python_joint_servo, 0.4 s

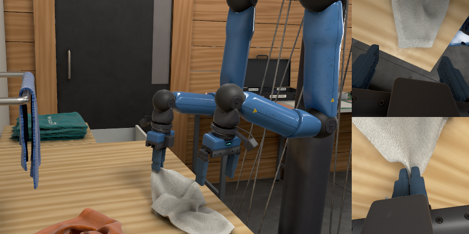R joints -23 -1 101 -1 -96 -105, 416 -82 909, 6 0 -100, 80 60 5, 6. L joints 6 -15 126 9 -110 -76, 342 209 981, 4 -15 -99, -96 -28 0, 94. Torso joints 816. Base. Camera 789 1136 1384, -32 -92 -23, -95 32 4
right.servo_j([-0.393, -0.021, 1.755, -0.026, -1.676, -1.829])
right.gripper.move(0.006)
left.servo_j([0.102, -0.254, 2.202, 0.160, -1.917, -1.333])
left.gripper.move(0.094)
torso.move(0.816)
base.move(0.000, 0.000, 0.000)

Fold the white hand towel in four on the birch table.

right.servo_j([-0.263, -0.064, 1.911, -0.033, -1.741, -1.747])
right.gripper.move(0.007)
left.servo_j([0.101, -0.255, 2.202, 0.160, -1.916, -1.332])
left.gripper.move(0.093)
